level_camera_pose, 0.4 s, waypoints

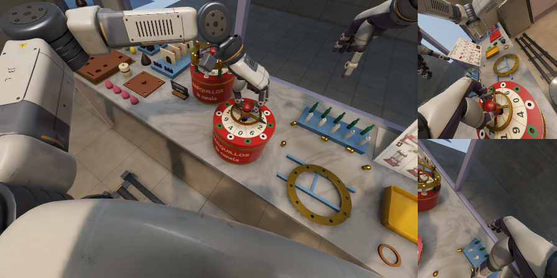R 341 239 397, 0 100 0, 26 0 97, 96, tips 15 -12 123, 21 106 124, 4 106 125, -13 107 122, -28 104 102. L 113 345 342, 5 100 -1, -95 5 31, 22, tips 14 -28 124, 24 -65 125, 7 -66 126, -10 -43 56, -22 -42 51. Camera 550, 0 84 54, 100 0 0
R585560349500600500526500597096t500500500i500500500m500500500r500500500l500500500 L528586336505600499405505531022t500500500i500500500m500500500r500500500l500500500

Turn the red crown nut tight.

L528586336502600496467505594007t500482495i499509497m499511496
